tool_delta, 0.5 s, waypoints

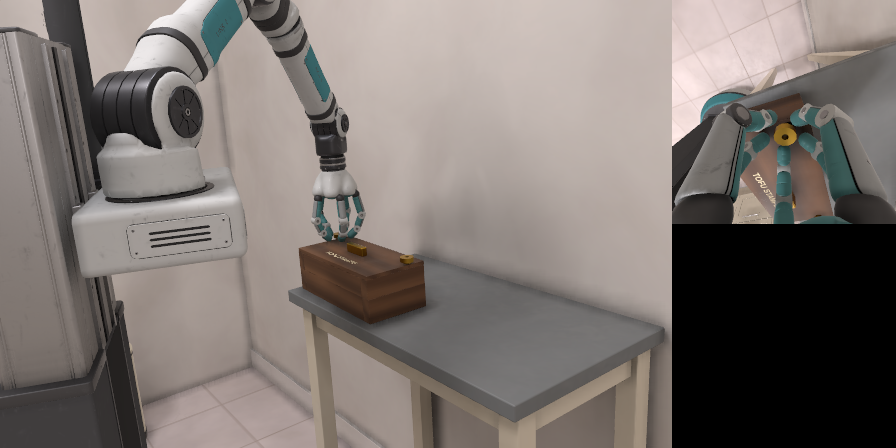R -22 349 1344, 0 100 -1, 76 -1 -65, 38, tips 0 -27 147, 25 -8 146, 16 22 147, -16 22 147, -25 -8 146. Base. Camera 463, -2 24 97, 100 8 0

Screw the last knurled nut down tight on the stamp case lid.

R500500499500500379500t500500500i501500501m500500500r500500500l500500500 B500500500
